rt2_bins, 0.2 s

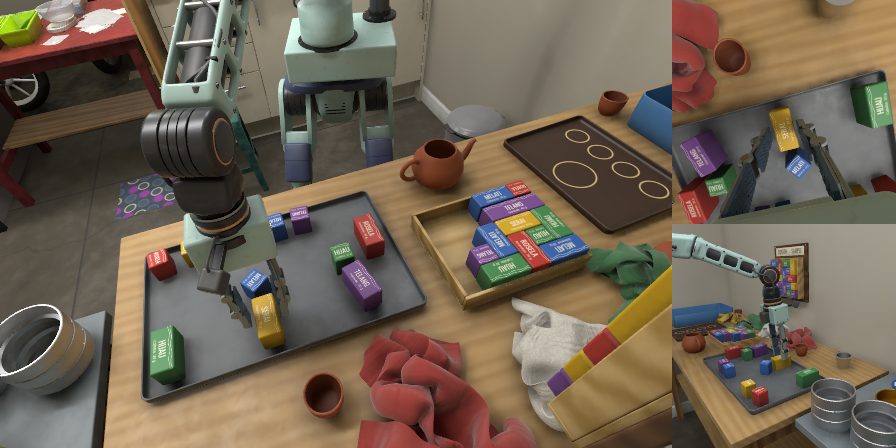R 720 -87 867, 10 3 -99, 32 -95 0, 44. Camera 982 67 1352, -65 -7 -75, -2 100 -8

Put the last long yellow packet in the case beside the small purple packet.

0 128 128 123 128 129 129 173
